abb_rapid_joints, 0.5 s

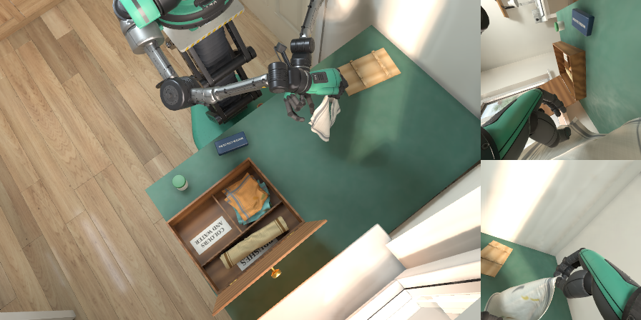R joints 71 10 -47 76 68 -64 -15, 576 108 1157, 15 28 -95, 42 85 32, 0, tips 15 46 122, 24 56 124, 6 52 123, -10 43 56, -22 41 51. L joints 31 46 -51 115 31 -27 -53, 525 55 989, 90 -5 -43, 6 100 1, 29, tips 15 -25 125, 23 -68 126, 6 -69 126, -10 -40 66, -21 -39 59. Torso joints 337. Base. Camera 960 -348 2203, -34 11 -93, 58 81 -12
T_ROB_R: MoveAbsJ [70.6,9.7,-47.5,75.6,68.3,-64.1,-14.9], vmax, fine, tool0;
T_ROB_R: g_MoveTo 0.0;
T_ROB_R: Set_thumb [15.4,46.0,122.1];
T_ROB_R: Set_index [23.9,55.5,124.4];
T_ROB_R: Set_middle [5.8,52.4,123.3];
T_ROB_R: Set_ring [-10.0,43.1,55.9];
T_ROB_R: Set_little [-21.8,41.5,51.0];
T_ROB_L: MoveAbsJ [31.0,45.7,-50.5,114.9,30.6,-27.4,-53.1], vmax, fine, tool0;
T_ROB_L: g_MoveTo 28.5;
T_ROB_L: Set_thumb [14.9,-24.9,124.6];
T_ROB_L: Set_index [23.4,-68.3,125.6];
T_ROB_L: Set_middle [6.3,-68.6,125.7];
T_ROB_L: Set_ring [-9.9,-40.5,66.0];
T_ROB_L: Set_little [-21.1,-39.3,59.5];
Set_torso [337.0];
Set_base [0.0,0.0,0.0];

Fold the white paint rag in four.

T_ROB_R: MoveAbsJ [70.6,9.7,-47.5,75.6,68.4,-64.1,-14.9], vmax, fine, tool0;
T_ROB_R: Set_thumb [17.0,58.0,117.0];
T_ROB_R: Set_index [22.3,48.5,121.6];
T_ROB_R: Set_middle [5.3,47.9,120.8];
T_ROB_R: Set_ring [-10.2,43.4,55.7];
T_ROB_R: Set_little [-21.3,41.3,51.1];
T_ROB_L: MoveAbsJ [35.5,43.6,-53.9,107.6,34.6,-24.0,-56.4], vmax, fine, tool0;
T_ROB_L: g_MoveTo 26.6;
T_ROB_L: Set_thumb [14.9,-25.7,124.6];
T_ROB_L: Set_index [23.4,-67.4,125.6];
T_ROB_L: Set_middle [6.3,-67.6,125.7];
T_ROB_L: Set_little [-20.8,-39.3,59.6];
